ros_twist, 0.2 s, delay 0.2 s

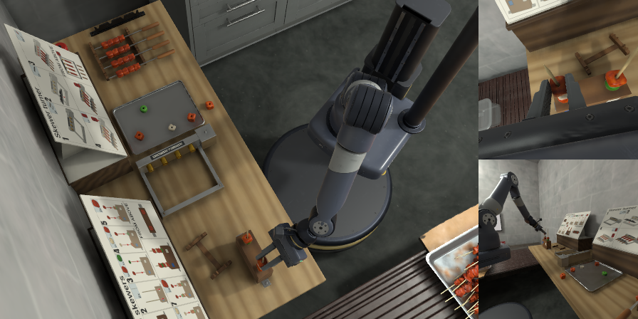R 607 58 163, 68 -30 -67, -41 -91 0, 24. Base. Camera 904 178 1621, -31 -23 -92, -62 78 2

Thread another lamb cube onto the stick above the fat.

twist: {linear: {x: 0.000, y: 0.002, z: -0.019}, angular: {x: 0.00, y: 0.00, z: 0.00}}
gripper: {position: 0.017}
cmd_vel: {linear: {x: 0.000, y: 0.000}, angular: {z: 0.00}}
